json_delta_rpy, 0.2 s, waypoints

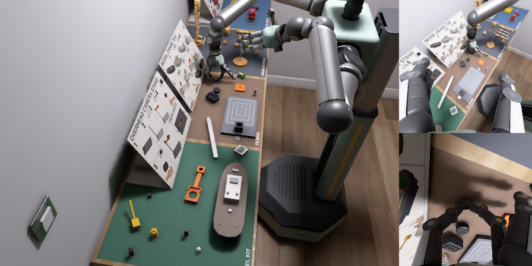R 584 -159 27, -9 11 -99, -92 -38 4, 11, tips 0 -14 145, 23 91 137, 0 15 146, -23 93 137. L 390 158 460, 48 -60 -64, -83 -55 -11, 126, tips 0 76 145, 23 -74 147, 0 -74 147, -23 -74 147. Base. Camera 410 1374 1188, 12 -69 -72, -98 -18 1

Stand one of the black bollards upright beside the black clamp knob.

{"right": {"position": {"x": -0.9, "y": -1.4, "z": 0.6}, "rotation": {"roll": 7.8, "pitch": 4.2, "yaw": -2.2}, "grip": 0.00, "thumb": {"thumb_x": 0.0, "thumb_y": 2.5, "thumb_z": -1.4}, "index": {"index_x": 0.0, "index_y": 0.1, "index_z": -0.1}, "middle": {"middle_x": 0.0, "middle_y": -4.4, "middle_z": -1.4}, "ring": {"ring_x": 0.0, "ring_y": -0.2, "ring_z": 0.2}}, "left": {"position": {"x": 0.0, "y": -0.1, "z": -0.1}}, "base": {"forward": 0.0, "left": -0.1, "turn_left": 0.0}}
